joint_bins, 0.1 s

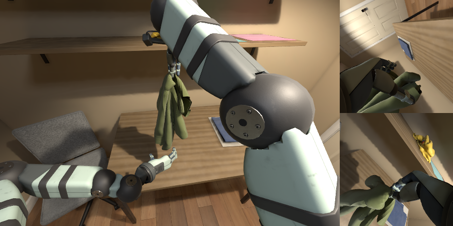R joints 145 -14 31 35 60 -61 -33, 593 -52 1342, 0 0 -100, 100 -1 0, 0, tips 13 29 105, 18 43 106, 4 40 106, -10 38 103. L joints 90 40 74 138 5 57 -157, 456 -1 1040, 91 0 -41, 0 100 -1, 81, tips 13 10 103, 18 -89 104, 3 -90 105, -11 -90 102. Torso joints 768. Base. Head -5 38. Camera 141 -6 1514, 78 -7 -62, -8 -100 0

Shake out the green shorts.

128 128 128 128 128 128 128 0 128 128 128 128 128 128 128 128 128 128 128 128 128 128 128 128 128 128 128 255 128 128 128 128 128 128 128 128 128 128 128 128 128 128 128 128 128 128
